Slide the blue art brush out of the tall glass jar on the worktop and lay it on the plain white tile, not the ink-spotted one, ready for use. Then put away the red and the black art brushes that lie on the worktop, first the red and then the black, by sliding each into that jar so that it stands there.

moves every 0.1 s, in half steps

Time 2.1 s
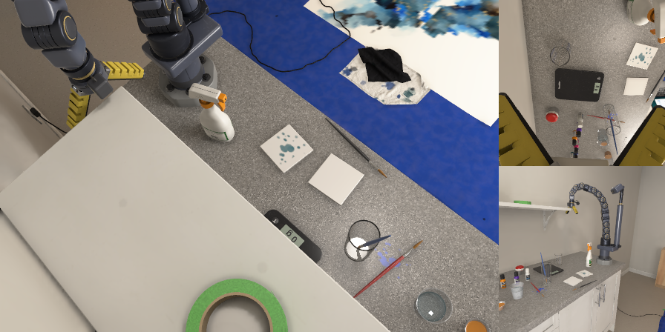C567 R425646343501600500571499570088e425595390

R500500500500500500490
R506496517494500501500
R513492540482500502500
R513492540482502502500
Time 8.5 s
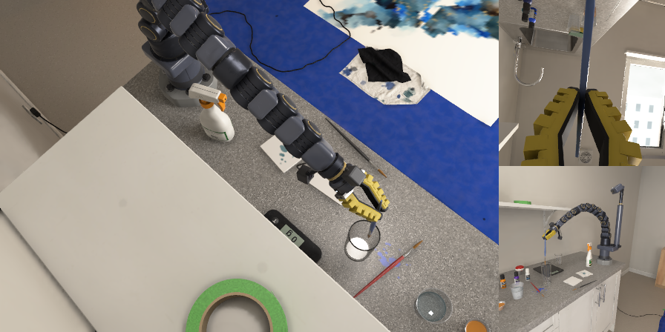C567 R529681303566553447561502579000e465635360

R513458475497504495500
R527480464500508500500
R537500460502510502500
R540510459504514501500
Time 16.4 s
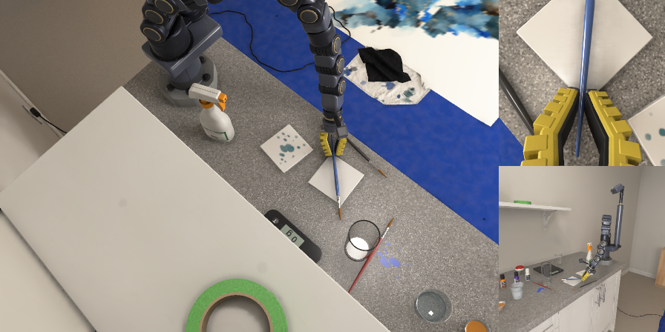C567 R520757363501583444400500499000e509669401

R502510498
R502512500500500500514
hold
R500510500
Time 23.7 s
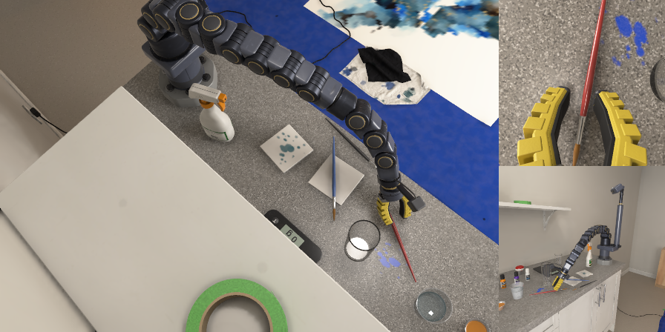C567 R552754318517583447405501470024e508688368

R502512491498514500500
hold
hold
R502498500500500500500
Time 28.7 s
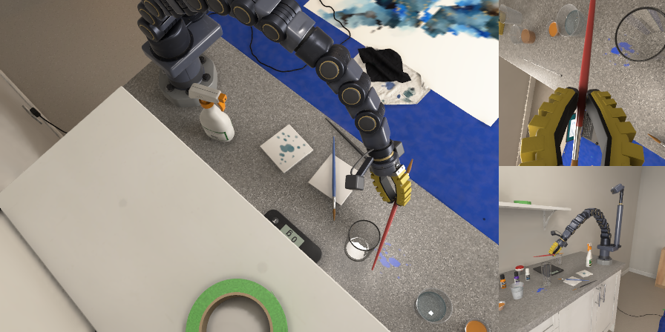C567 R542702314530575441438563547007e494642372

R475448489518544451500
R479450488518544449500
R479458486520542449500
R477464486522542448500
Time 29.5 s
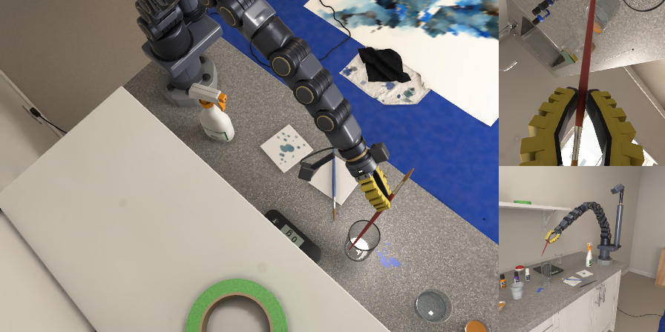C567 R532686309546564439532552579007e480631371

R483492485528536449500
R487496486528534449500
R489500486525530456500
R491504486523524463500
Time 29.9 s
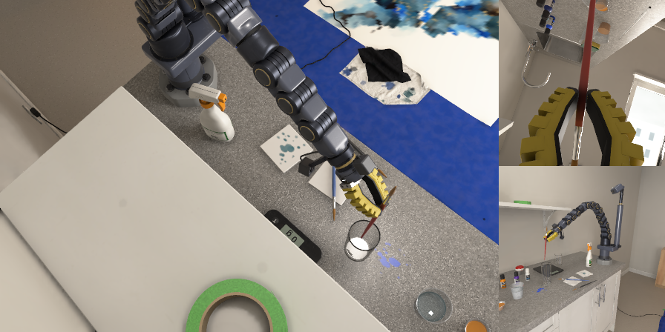C567 R529685306553558438566518573007e475631368

R492512489519518472500
R494514491512512481500
hold
R500502498502500498500
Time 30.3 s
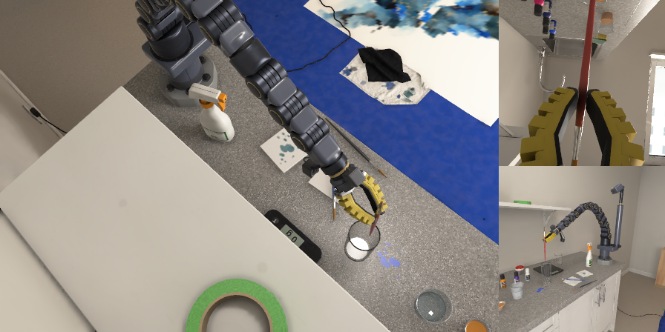C567 R528687304556555438574500567007e473633365

hold
hold
R502516500500500502500
R502536500
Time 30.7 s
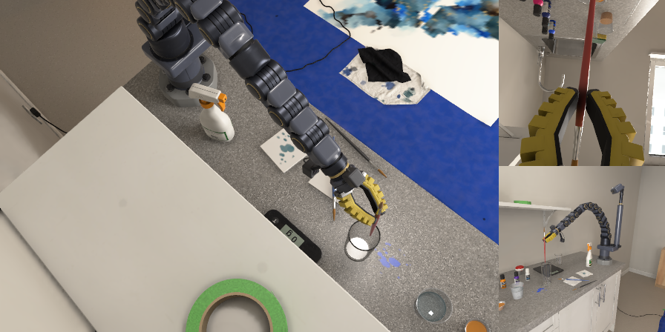C567 R528688303556556439574500568007e473634364

R502554498503500504500
R503568495505500505500
R503576495506500507500
R504580497504500507500
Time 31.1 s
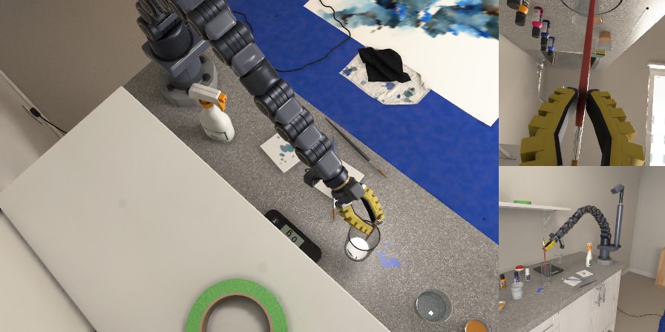C567 R529702303554560441574500568007e476642360

R504574497503500505500
R504570497505500505500
R504552497
R502536498503500504500
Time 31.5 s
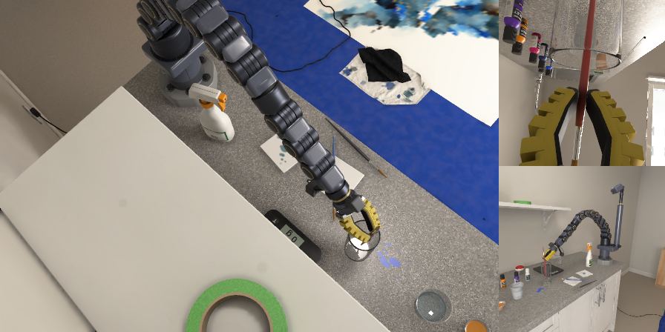C567 R530717302552563442574501568007e480652357

R500524498
R502514500500500502516
R502506500
hold
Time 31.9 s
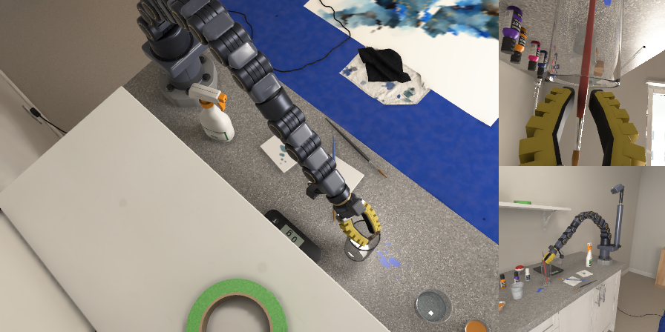C567 R530721302551565443574502568023e482655357

hold
hold
hold
hold
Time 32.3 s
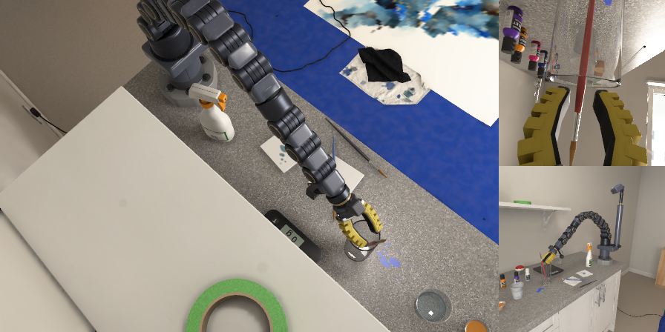C567 R530721302551565443574502568024e482655357

R497492525509500504500
R493486557520500510500
R500492586532502516500
R504510607541502522500
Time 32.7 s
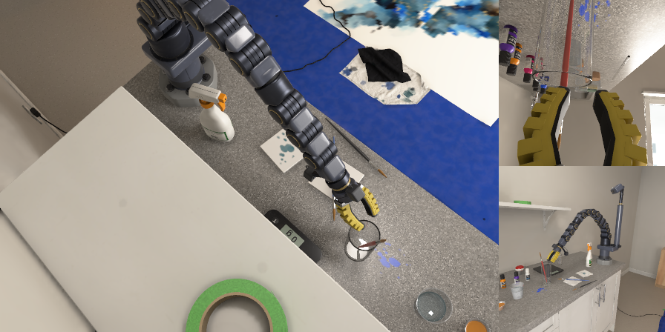C567 R529719313546575452574497567024e482648362

R512526616542504526500
R516544617539504529500
R519562612535504529500
R524574605532504528500
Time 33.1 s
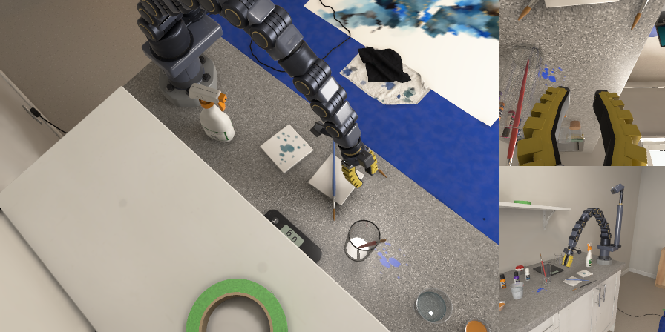C567 R533728338527593476577494563024e492647372

R526582593530504528500
R525588583529504531500
R524584566522504526500
R519578553516502519500
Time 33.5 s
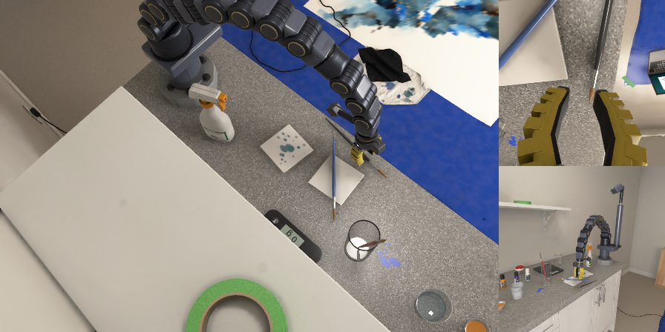C567 R539746356507600495580498560024e505662376

R511564534511502512500
R510544520503500505500
R504526511501500504500
hold
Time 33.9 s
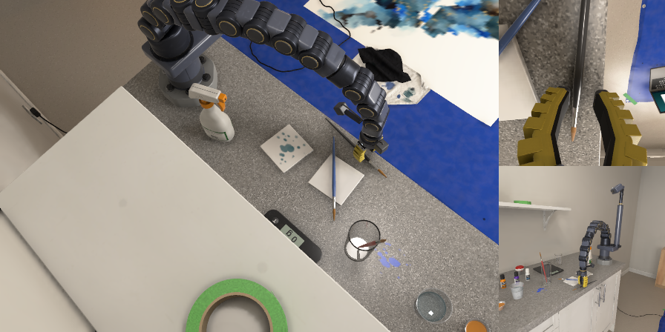C567 R541756361500600500581500559024e510673377

hold
hold
R500502498
R495508495
R492516489
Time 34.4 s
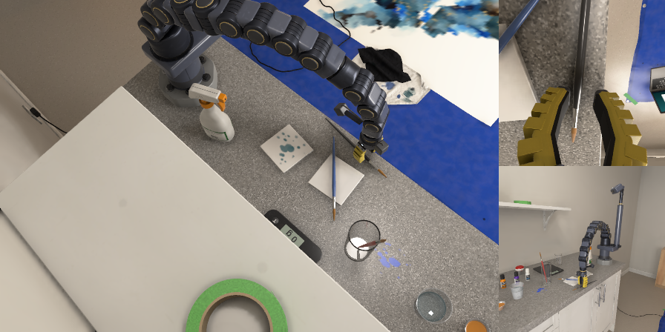C567 R540757360500600500581500559024e510673377

R494520491
R495520495
R497516496
hold
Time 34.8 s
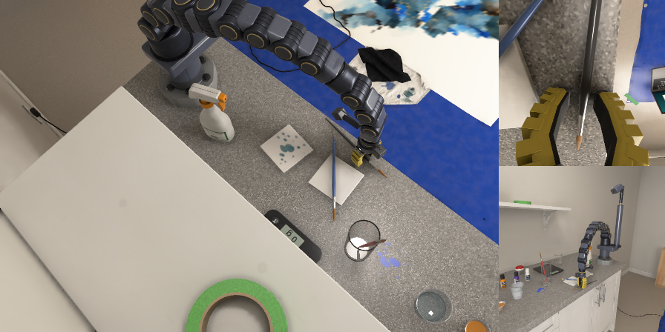C567 R540759359500600500581500559025e509675376

R497512496
R497508496500500500490
R497508496500500500490
R497508496500500500490
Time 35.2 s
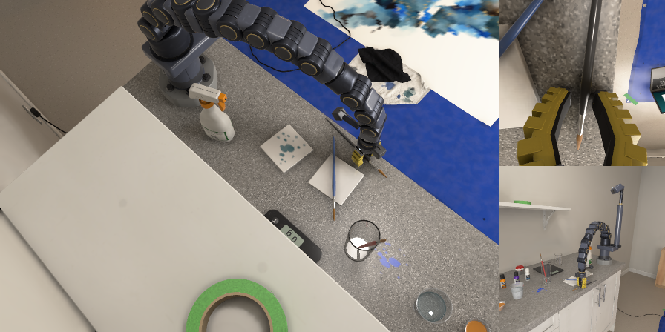C567 R540759359500600500581500559020e509675376

R498508498500500500490
R498508498500500500491
R495508497498502502495
hold
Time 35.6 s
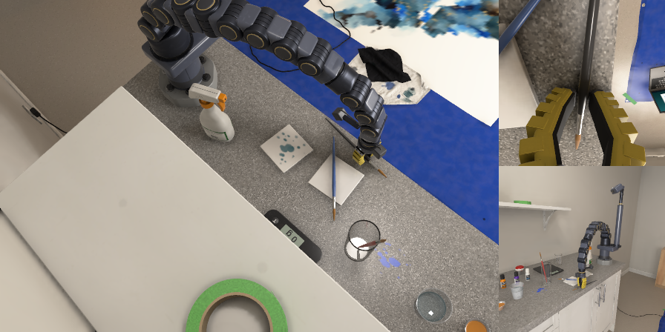C567 R540759359501600500581499559011e509675376

hold
hold
hold
R495504497
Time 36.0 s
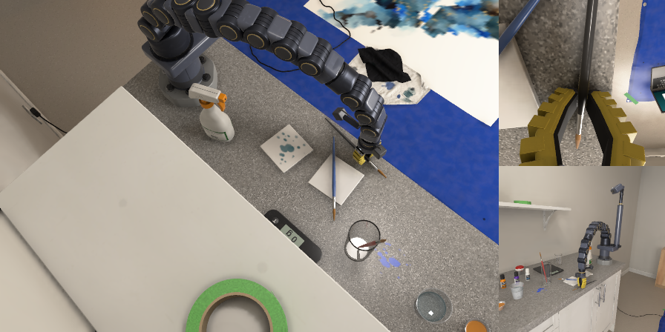C567 R540759359501600500581499559008e509675376

R495498497
R496494499
R498486500
R497468496497498496500
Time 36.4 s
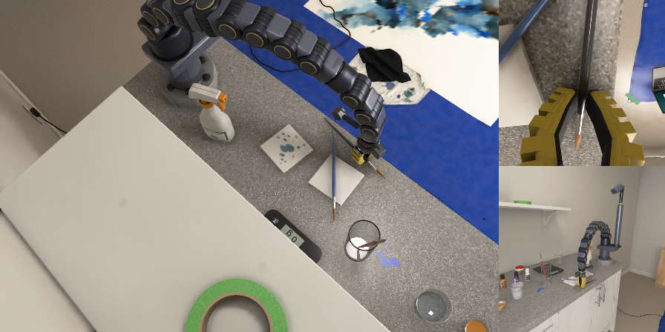C567 R539758359500600500581500559007e509674376

R494446493492498491500
R486424482484498483500
R482406473474496475500
R476394464467496468500
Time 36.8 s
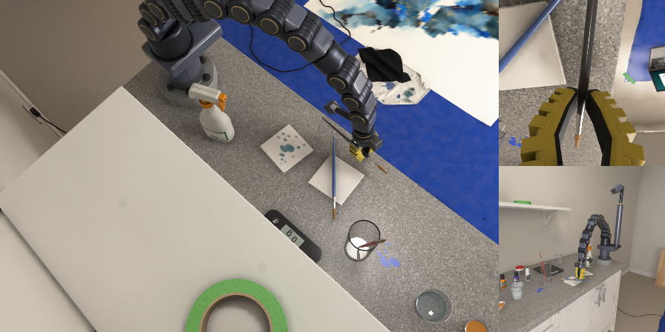C567 R536742356513598488579497561007e503657379

R474390456462494463500
R475390448459494462500
R476392442459496462500
R476396435459496462500
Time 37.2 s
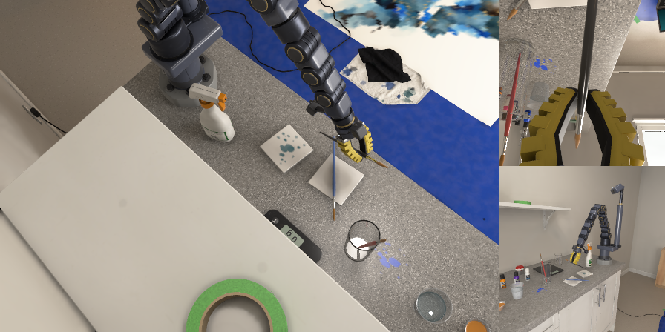C567 R531718345540583461576494565007e489639385

R477400429457496462500
R480406423455496462500
R483412418455496460500
R490420412453496459500
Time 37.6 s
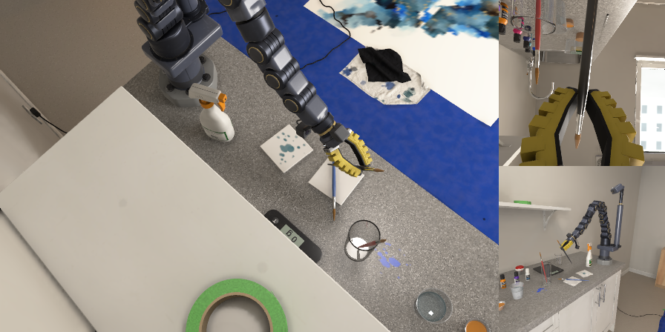C567 R526697328562551440572495569007e477633381

R494432411450498457500
R496452421455498460500
R498472433460500465500
R503490448470500474500
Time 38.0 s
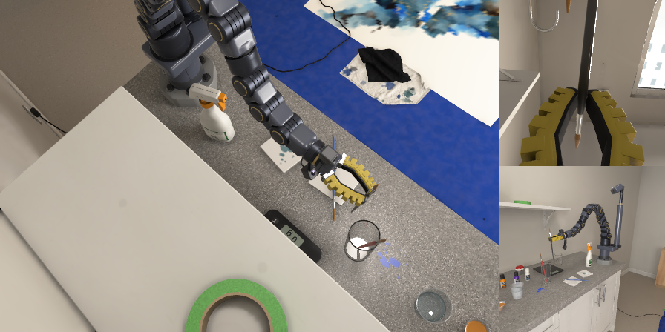C567 R525686310571508430570499571007e474642370

R506506460480500484500
R503508477490500492500
hold
hold
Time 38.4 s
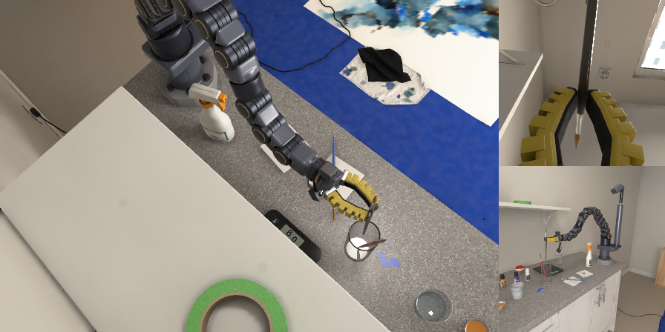C567 R526687305571496430570500571007e475649364

R500500500
R500502500
R502516498
R502532498500500502500
R499552496503500504500
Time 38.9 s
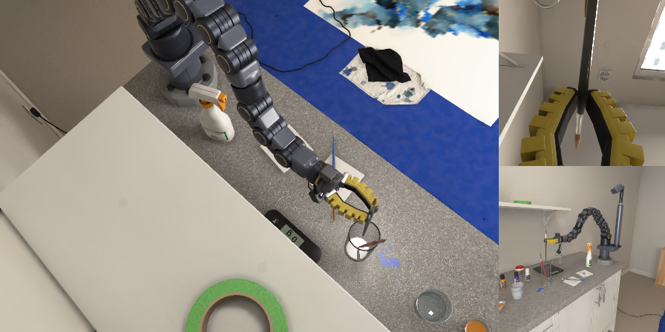C567 R526690305571497430570500571007e476652363

R499570494503500504500
R501582494505500505500
R501582496505500505500
R501578496503500505500
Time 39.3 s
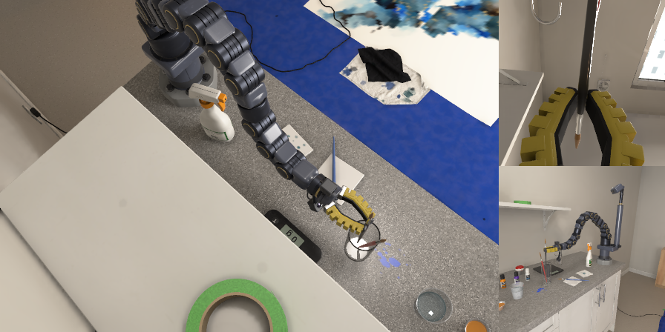C567 R526707303571502430570500571007e478664358

R499572494503500505500
R499558496
R500542498502500502500
R500526498
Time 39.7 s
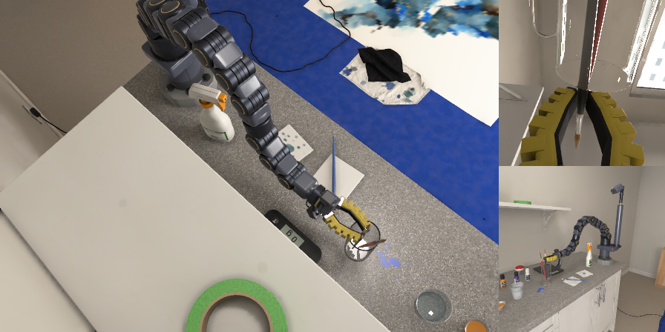C567 R526720302571505430570501571007e478674355

R500516498500500502516
hold
R500502500
hold
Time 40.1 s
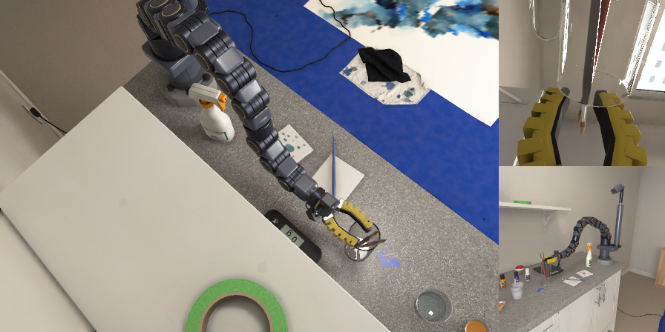C567 R526722302571506430570501571024e478676355

hold
hold
hold
hold
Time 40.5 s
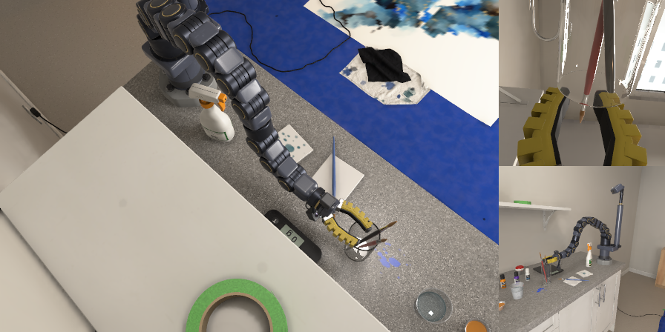C567 R526722302571506430570501571024e478676355

hold
R483492516
R464484534500500500540
R451474547500500500540
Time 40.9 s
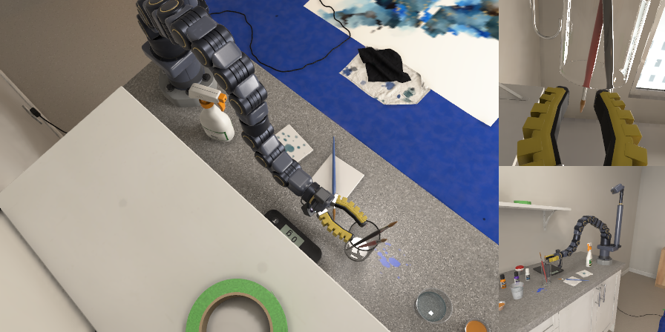C567 R522720306571506430570501571034e477673357

R444460555500500500540
R446456552500500500529
R454454542
R464462532
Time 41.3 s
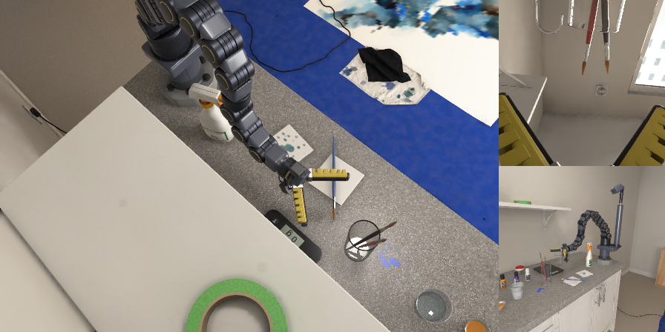C567 R511711317571506430570501571088e472662363

R476468523
R486484513e497484515
hold
R500500500
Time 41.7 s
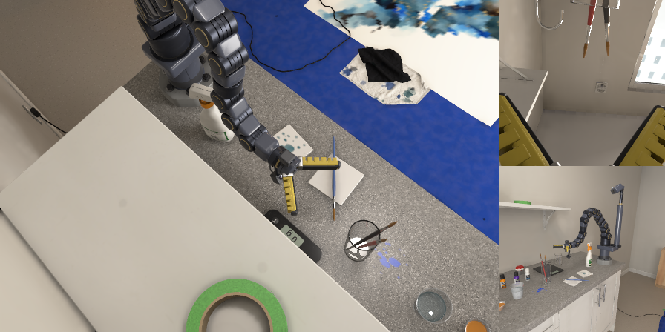C567 R507707320571505430570501572088e471658367

hold
hold
hold
hold
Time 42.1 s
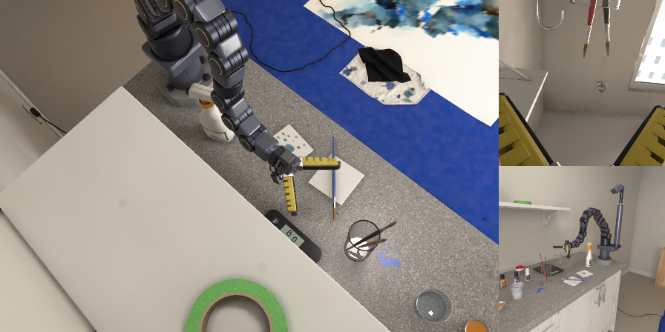C567 R507707320571505430570501571088e471658367

hold
hold
hold
hold
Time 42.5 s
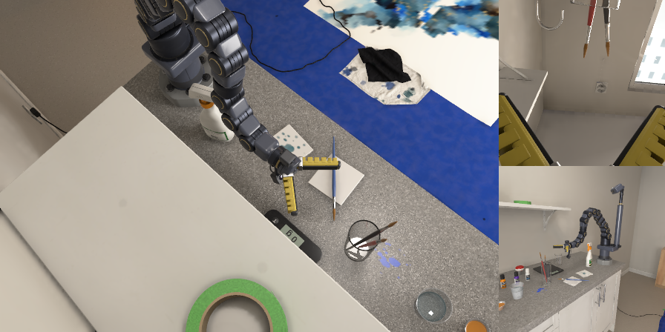C567 R507707320571505430570501571088e471658367

done
